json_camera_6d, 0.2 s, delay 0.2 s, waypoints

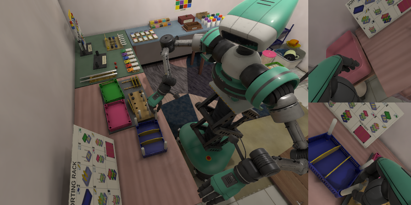R 9 56 974, 4 65 76, -86 41 -30, 4, tips 15 33 124, 17 58 126, 7 46 62, -10 43 56, -22 41 51. L 230 322 598, 4 65 76, 94 -28 19, 96, tips 15 12 123, 21 -106 124, 4 -106 125, -13 -107 122, -28 -104 102. Base. Camera 907, -4 -65 -76
{"right": {"position": [0.009, 0.056, 0.974], "rotation": [0.503, 0.645, -0.576, -0.863, 0.405, -0.301], "gripper": 0.004, "thumb": [0.015, 0.033, 0.124], "index": [0.017, 0.058, 0.126], "middle": [0.007, 0.046, 0.062], "ring": [-0.010, 0.043, 0.056], "little": [-0.022, 0.041, 0.051]}, "left": {"position": [0.230, 0.322, 0.598], "rotation": [-0.341, -0.707, 0.619, 0.939, -0.284, 0.192], "gripper": 0.096, "thumb": [0.015, 0.012, 0.123], "index": [0.021, -0.106, 0.124], "middle": [0.004, -0.106, 0.125], "ring": [-0.013, -0.107, 0.122], "little": [-0.028, -0.104, 0.102]}, "base": [0.000, 0.000, 0.000]}

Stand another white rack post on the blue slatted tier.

{"right": {"position": [0.009, 0.059, 0.977], "rotation": [0.504, 0.644, -0.576, -0.863, 0.406, -0.301], "gripper": 0.000, "thumb": [0.017, 0.042, 0.121], "index": [0.018, 0.048, 0.122], "middle": [0.007, 0.045, 0.063], "ring": [-0.011, 0.044, 0.055], "little": [-0.021, 0.040, 0.051]}, "left": {"position": [0.230, 0.321, 0.598], "rotation": [-0.349, -0.700, 0.624, 0.936, -0.289, 0.200], "gripper": 0.096, "thumb": [0.015, 0.012, 0.123], "index": [0.021, -0.106, 0.124], "middle": [0.004, -0.106, 0.125], "ring": [-0.013, -0.107, 0.122], "little": [-0.028, -0.104, 0.102]}, "base": [0.000, 0.000, 0.000]}
